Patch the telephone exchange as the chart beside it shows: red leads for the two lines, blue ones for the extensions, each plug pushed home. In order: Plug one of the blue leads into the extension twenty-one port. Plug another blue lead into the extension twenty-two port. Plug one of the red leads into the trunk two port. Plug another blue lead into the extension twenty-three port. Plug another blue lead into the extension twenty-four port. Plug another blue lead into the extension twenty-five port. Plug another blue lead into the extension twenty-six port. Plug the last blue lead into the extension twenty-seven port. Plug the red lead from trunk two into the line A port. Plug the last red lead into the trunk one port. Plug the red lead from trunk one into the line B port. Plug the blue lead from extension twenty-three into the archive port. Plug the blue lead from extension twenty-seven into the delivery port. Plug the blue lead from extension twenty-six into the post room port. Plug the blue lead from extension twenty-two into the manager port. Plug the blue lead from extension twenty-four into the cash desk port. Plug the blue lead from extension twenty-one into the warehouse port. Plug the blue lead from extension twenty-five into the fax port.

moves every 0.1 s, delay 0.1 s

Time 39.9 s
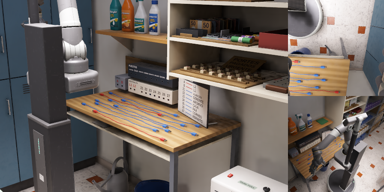C515 R345580825500600500435500576152t500408676i530590678m500590678r470590678e401477751

hold
Ri500503499r500503499
Ri500513494r500513494
Ri500520490r500520490
Ri500528483r500528483
Ri500522485r500522485
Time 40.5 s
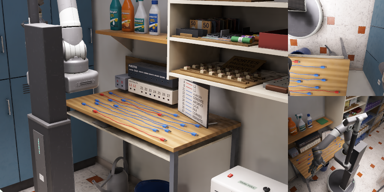C515 R345580825500600500435500576152t500408676i530610669m500590678r470610669e401477751

Ri500512491r500512491
Ri500506494r500506494
hold
Rt500501500m500499500
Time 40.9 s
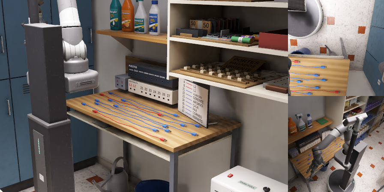C515 R345580825500600500435500576152t500407676i530621660m500590678r470621660e401477751

R501500500t500509500m500491500
R502500500t500512500m500488500
R504500500t500511500m500489500
R506501501501500499500t500509499m500490499
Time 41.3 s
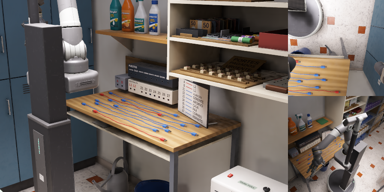C515 R345580825500600500435500576140t500417677i530619662m500580679r470619662e401477751

R505501501t500507499m500489499
Rt500507499m500489499
Rt500507500m500488500
Rt500507500m500487500
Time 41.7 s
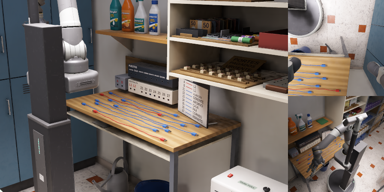C515 R347580825501600501435500576115t500427676i530619662m500565678r470619662e401476750

Rt500508500m500487500
Rt500509500m500488500
Rt500509500m500488497
R499501500500498501500t500509500m500488492
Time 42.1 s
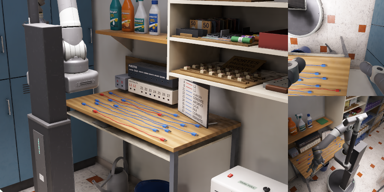C515 R347580825501600501435500576091t500435676i530619662m500550677r470619662e401476750

R498502501500497502500t500509500m500487487
R497502501501496503500t500510500m500487486
R495503502501494504500t500510500m500489490
R495503502502493505500t500510498m500490495
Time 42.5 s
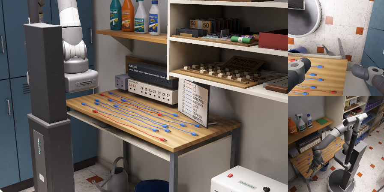C515 R345581826497600502429496571064t500445676i530619662m500533662r470619662e402476750

R494504503502492506500t500512491m500491498
R493504504503490507500t500512487m500494499
R492504506504489508500t500512484m500495500
R492504507505489508500t500511489m500496500
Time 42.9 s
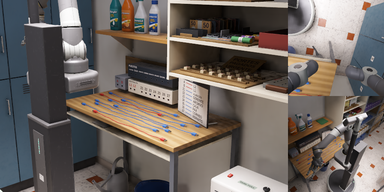C515 R342583828486599505421486559040t500461664i530619662m500524660r470619662e403476750

R492504508507488508500t500509494
R492503510509488509500t500507498
R493502512510488509500t500506500
R495501515511488508500t500506501
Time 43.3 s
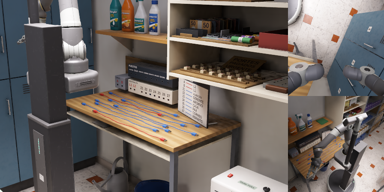C515 R338585832472595513414470541028t500470657i530619662m500521660r470619662e405476749

R497500517513489507500t500503500i500505495m500498499r500505495
R500499518515490506500t500505499i500503498m500493497r500503498
R503498520516491505500t500501500i500505495m500499500r500506495
R507497522517492503500t500504498i500503497m500495498r500503497
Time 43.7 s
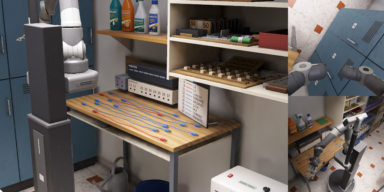C515 R337584840462589525412457521020t500475657i530620661m500518658r470620661e406475748

R511497524518493501500t500501501i500504496m500504502r500503497
R516497524519494499500r500502498
R522497524520495496500t500500501
R527496524520497493500
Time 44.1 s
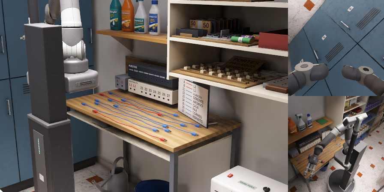C515 R342583851458580543411454499021t500476658i530624657m500520660r470624657e408475746

R532497522519499491500
R537498520518500488500
R542499518516501486500
R550501516513506487500
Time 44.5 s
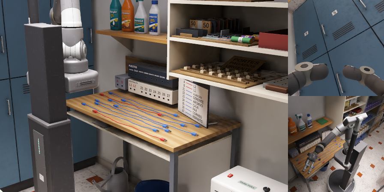C515 R357582861469571563405470486022t500476658i530625657m500521660r470625657e409475744

R562506515508512489500
R569510511504516491500
R573513506501519491500
R573514499500519491500
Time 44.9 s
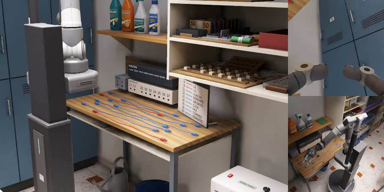C515 R385584868492566574401486501022t500476658i530625657m500521660r470625657e410474743

R570515493499517491500
R566514488497516492500
R562514484496516492500
R557513480495515492500
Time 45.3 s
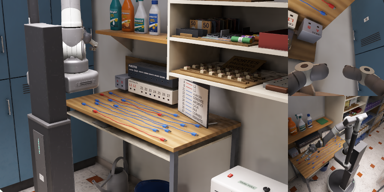C515 R416590864518568571403499526022t500476658i530625657m500521660r470625657e411475744

R552513478495514492500
R546512476494514493500e506501505
R542513477495515498500
R542515478497520504500
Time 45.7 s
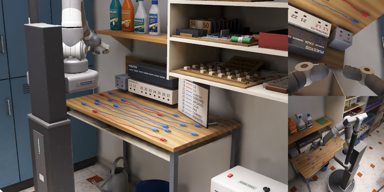C515 R437595855538570560411511544022t500476658i530625657m500521660r470625657e413475745

R536515482499520507500
R529513485500518507500
R523510487501515506500
R518508489501512505500
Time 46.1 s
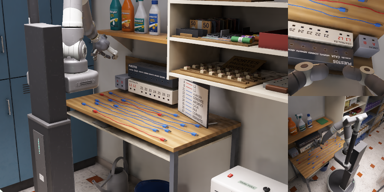C515 R453601847547575547426504567022t500476658i530625657m500521660r470625657e415475748

R513506492500509503500
R507503496500505502500
hold
R500500499
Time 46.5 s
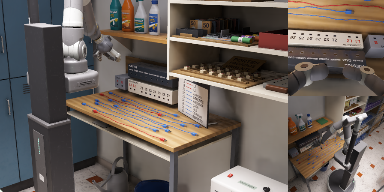C515 R458604844548577543434500575022t500476658i530625657m500521660r470625657e416476750

hold
R500500500
hold
R500507500501497500500
R499516500501493500500
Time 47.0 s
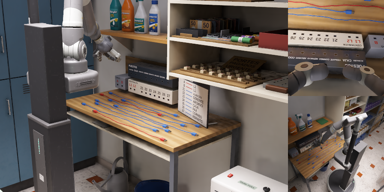C515 R458604844548577543433500574022t500476658i530625657m500521660r470625657e417476751

R498521499501491500500
R498521499501490500500
R498520499501490500500
R498521500501490500500
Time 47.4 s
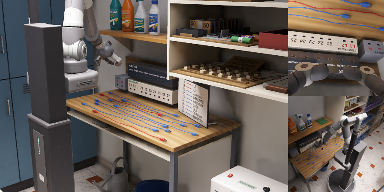C515 R457612844542576549425499566022t500476658i530625657m500521660r470625657e418477755

R498523502501489501500
R498524503501489501500
R499525503502488501500
R499530502502485501500
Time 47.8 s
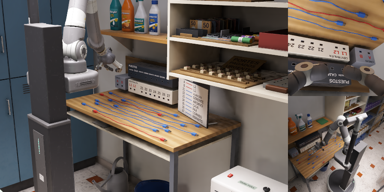C515 R456622844534576556416498554022t500476658i530625657m500521660r470625657e425481763

R498536501502483501500
R498536499502481502500
R498533498502480502500e555529512
R501529500502481502500
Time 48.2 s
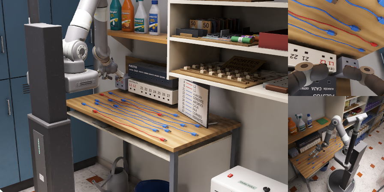C515 R455637845518575564405496531022t500476658i530625657m500521660r470625657e443490774

R505527505502481502500
R507524509502481502500
R509521510502481502500
R511516510502482502500
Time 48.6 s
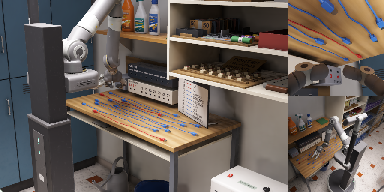C515 R455649847497574568400492503022t500476658i530625657m500521660r470625657e464502776

R512512511501484502500
R512510511501486502500
R512507511501487501500e523519490
R512506511500488501500e512514499
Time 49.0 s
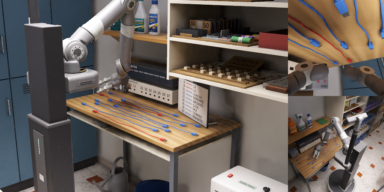C515 R459655852478572566403490479022t500476658i530625657m500521660r470625657e479513770

R511506512500488501500e503512509
R512507515501485501500e494512523
R515509517500482502500e492517531
R516515519499483502500e497526530
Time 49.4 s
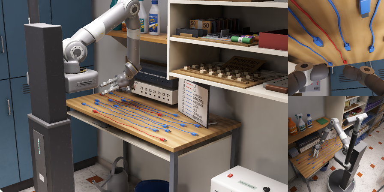C515 R464658857464571561409489460022t500476658i530625657m500521660r470625657e481519774

R515521519499486502500
R511521516500491501500
R507517511500496500500
R503510505
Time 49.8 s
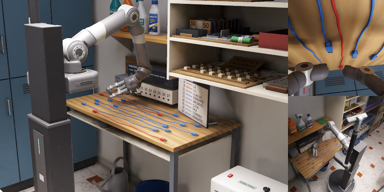C515 R470666865450570551420486441022t500476658i530625657m500521660r470625657e481532786

hold
hold
hold
R499504502500497501500
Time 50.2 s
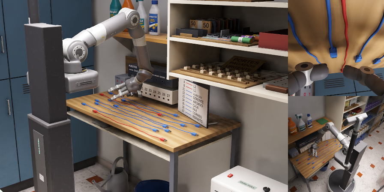C515 R471668866450570550421486441022t500476658i530625657m500521660r470625657e482535787

R498510503499494502500
R498514503499493501500
R498515502499494501500
R498514501
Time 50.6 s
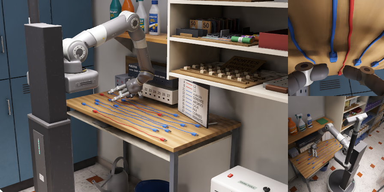C515 R470673867444570545426484434022t500476658i530625657m500521660r470625657e482542791

R500512500
R500506500
hold
R500502499
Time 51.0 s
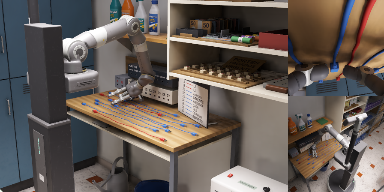C515 R470676868443570544427483433022t500476658i530625657m500521660r470625657e482545792

Rt500505500m500496500
Rt500506500m500495500
Rm500495500
Rt500505500m500495500
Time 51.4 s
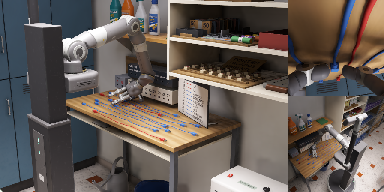C515 R470676868444570544427484433015t500479658i530625656m500518660r470625657e482544792

Rm500495500
Rt500504500m500495500
Rt500501500m500499500
Rt500503498i500497502m500494497r500498502
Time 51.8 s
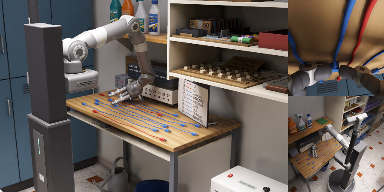C515 R470676868444570544427484433009t500481659i530625656m500514661r470625657e482544792

Ri500495504r500495504
Rt500504498m500494497r500494505
hold
Rt500504498i500497503r500496503
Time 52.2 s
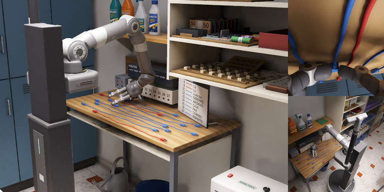C515 R470676867444570544427484433008t500481658i530622659m500513660r470620661e482544792

Ri500497503m500494497r500496503
Rt500505497i500495504m500493496r500495504
Ri500493505m500492496r500495503
R499499500t500506497i500492506m500491496r500495503
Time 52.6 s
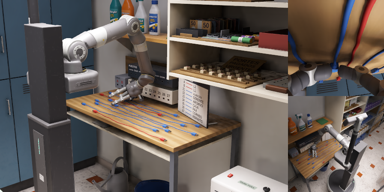C515 R470676867444570544427483433008t500481658i530620661m500513660r470616664e482544792

R500489499500501500500
R500476499500503500500t500507497i500494504m500490495r500497502
R502462499501508500500t500507496i500495504m500489494r500497502
R503457498501512500500t500508496i500493504m500488494r500495503
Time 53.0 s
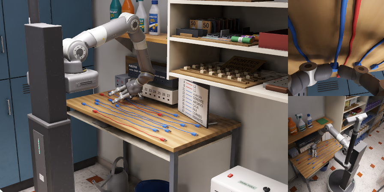C515 R470671867445570545426483435008t500482658i530612667m500513660r470611667e481539790

R504464497501515499500i500492505m500488493r500493504
R504476497500517499500t500509495i500493504m500486492r500493504
R503488498500518500500i500493504r500494504
R504497498501518500500t500510494m500485491r500495503
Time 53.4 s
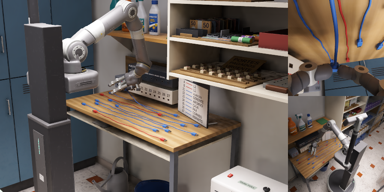C515 R472655867459570559411485456008t500482659i530603672m500513661r470603672e478521780

R504501497501518499500m500484491
R504501497501518499500t500511494i500499500m500484490e510497483
R503501497500516499500m500483490e508499487
R503502497500515499500t500512493i500499500m500482489r500499501
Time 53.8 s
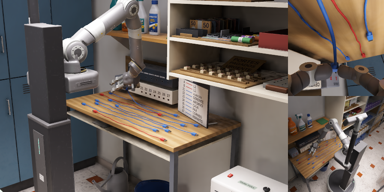C515 R474656866478570568403486482007t500482659i530599674m500513660r470600674e482519774

R502502498500515499500e486493512
R502502499500515499500i500498501m500481488r500497501e473489525
R504501499500517499500e467489529
R505501499500518498500t500513492i500497502r500497501
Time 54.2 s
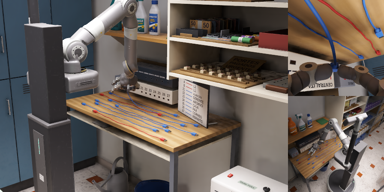C515 R475657865492570571401487502007t500482659i530598674m500513660r470598675e476517779

R505501499500519498500
R504502499500519498500
R504501499500519498500
R504501499500519498500
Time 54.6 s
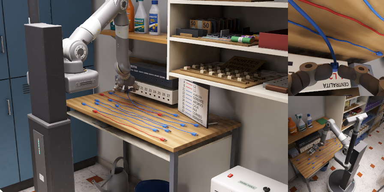C515 R478657864513570570405488529007t500482659i530596676m500513660r470596676e464514789

R505501500500519498500
R505502501499519498500
R509505505499518498500
R517510513500515499500
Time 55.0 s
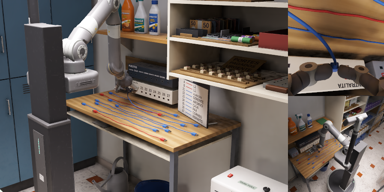C515 R480658863533570563417490554007t500482659i530595676m500513660r470595676e452514797

R521513517500511499500
R519511515500506499500
R512507511
R506502506
